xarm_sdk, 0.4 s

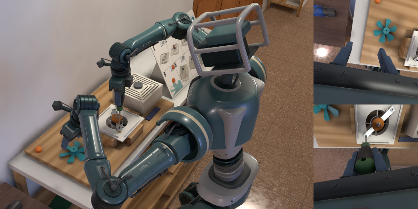R 391 112 240, 0 0 -100, 33 -94 0, 31. L 389 375 226, 37 2 -93, 6 -100 0, 60. Base. Camera -382 1054 1220, 42 -65 -63, -81 -58 6
right.set_servo_cartesian([390.7, 112.2, 240.3, -179.9, -0.3, 19.2])
right.set_gripper_position(242)
left.set_servo_cartesian([389.4, 374.6, 225.7, 179.8, -21.9, 3.7])
left.set_gripper_position(463)
base.move(0.0, 0.0, 0.0)

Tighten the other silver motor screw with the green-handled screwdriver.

right.set_servo_cartesian([392.7, 113.7, 236.8, -180.3, -1.0, -32.3])
right.set_gripper_position(192)
left.set_servo_cartesian([390.1, 374.5, 225.6, 179.8, -21.8, 3.7])
base.move(-0.1, 0.1, 0.0)
